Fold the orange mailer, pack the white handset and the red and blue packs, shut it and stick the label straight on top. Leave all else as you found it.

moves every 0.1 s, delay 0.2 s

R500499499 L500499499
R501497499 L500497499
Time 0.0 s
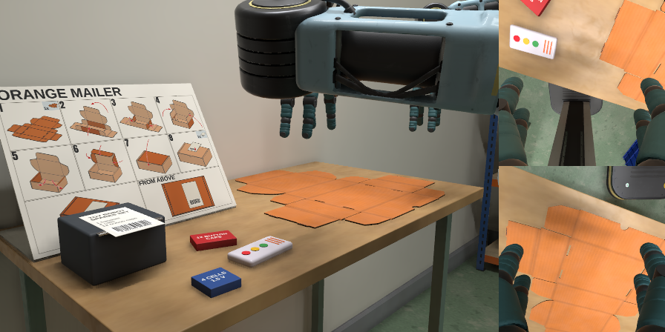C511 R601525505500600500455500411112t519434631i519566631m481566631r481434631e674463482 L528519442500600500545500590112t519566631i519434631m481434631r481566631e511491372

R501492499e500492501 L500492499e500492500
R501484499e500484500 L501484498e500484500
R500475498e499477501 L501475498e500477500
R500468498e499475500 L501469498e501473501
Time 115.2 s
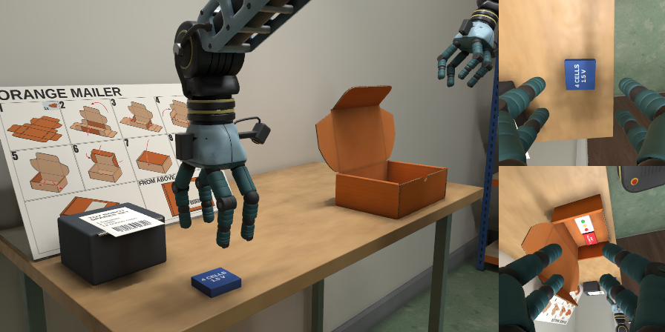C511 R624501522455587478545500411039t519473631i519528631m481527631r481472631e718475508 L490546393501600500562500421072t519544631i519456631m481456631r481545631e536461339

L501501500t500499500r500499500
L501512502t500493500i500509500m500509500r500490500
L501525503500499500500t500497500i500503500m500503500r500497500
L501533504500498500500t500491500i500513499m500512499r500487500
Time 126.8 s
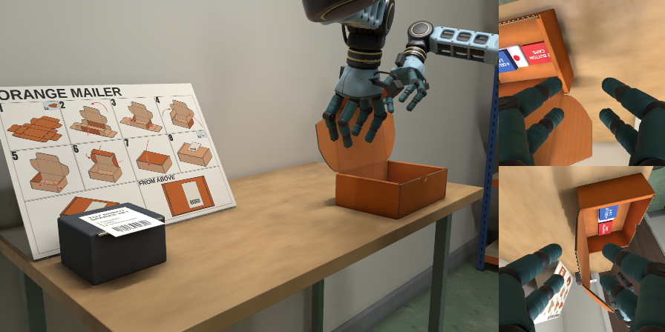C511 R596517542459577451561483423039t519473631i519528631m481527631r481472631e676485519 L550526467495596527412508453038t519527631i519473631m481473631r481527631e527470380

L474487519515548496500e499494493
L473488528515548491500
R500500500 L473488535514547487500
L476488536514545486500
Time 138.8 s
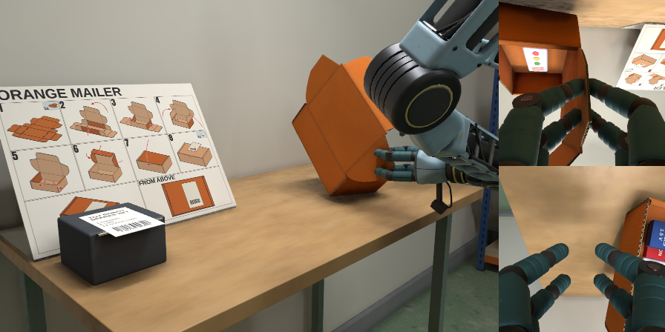C511 R596530531478595521430500429025t519480631i519521632m481521631r481480631e683494511 L568541474427506569431503427000t519509629i519497629m481495630r481507630e553503396

R460509460494500494500
R471511463
R485513470
R497513478
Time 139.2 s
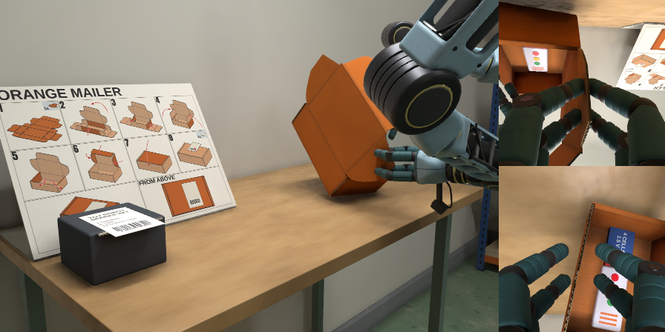C511 R579533517490599510430500429025t519480631i519521632m481521631r481480631e661496508 L568541474428506569431503427000t519509629i519497629m481495630r481507630e554503396

R503510487
R504506493
hold
hold
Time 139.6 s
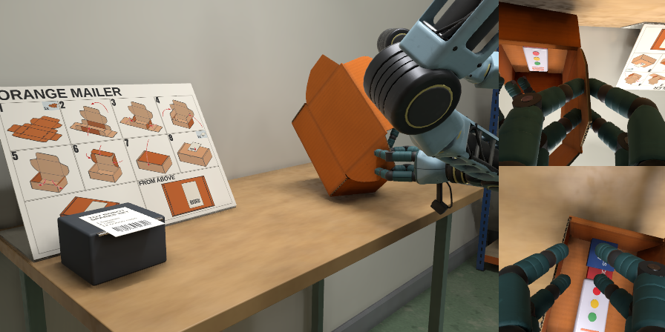C511 R577537510490599510430500429025t519480631i519521632m481521631r481480631e657498505 L568541474428506569431503427000t519509629i519497629m481495630r481507630e553503396

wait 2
Lt500488494i500518489m500522486r500476485
L502499497t500499500i500499500m500501500r500501500
L509499490t500502500i500498500m500498500r500502500e504506492
L515498481500499500500t500504500i500496500m500496500r500504500e508511484
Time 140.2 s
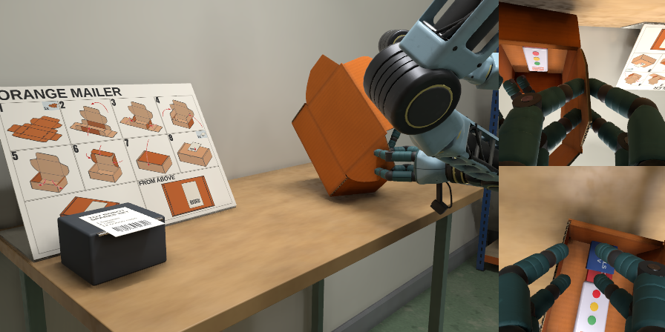C511 R577538510490599510430500429025t519480631i519521632m481521631r481480631e658498505 L568541474428506569431503427000t519509629i519497629m481494630r481507630e553503396

L516498470496496496500t500510500i500488500m500487499r500510499e509515472
L511497463491492490500t500510501i500485500m500487500r500511499e508514462
L503494458485488483500t500505501i500488501e508513452
L496489457480485477500t500501501i500494501r500504500e510511448
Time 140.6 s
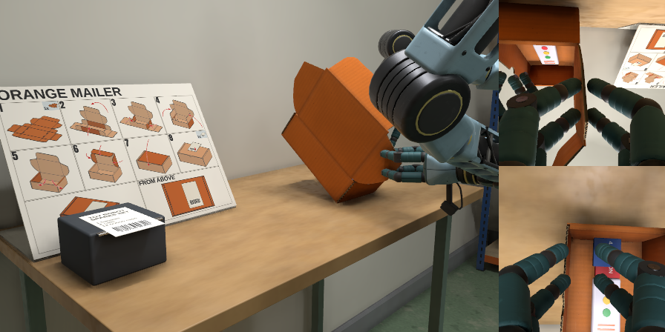C511 R577538510490599510430500429025t519480631i519521632m481521631r481480631e658498505 L572541469427508568432503426008t519515629i519490629m481489630r481513631e555506392

L495478464478488473500t500500501m500498501e513509451
R500499500 L497468474478492471500i500500501e517508461
L505463489481500473500e519508479
L514466502485507478500e516508500
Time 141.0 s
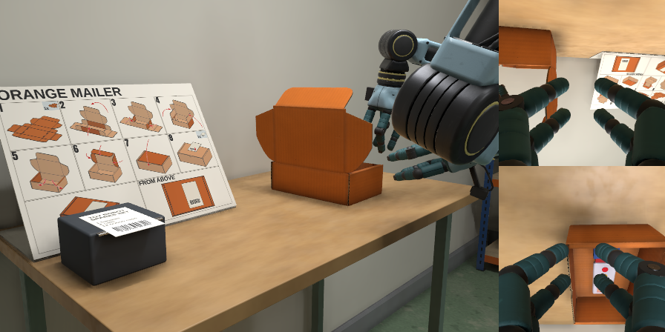C511 R577538510490599510430500429025t519480631i519521632m481521631r481480631e658498505 L572539454424540551444501417024t519520631i519479630m481480631r481521630e558510375

L524473517490514486500
L531482528495517493500
L533494534498514497500
L531504533499509499500
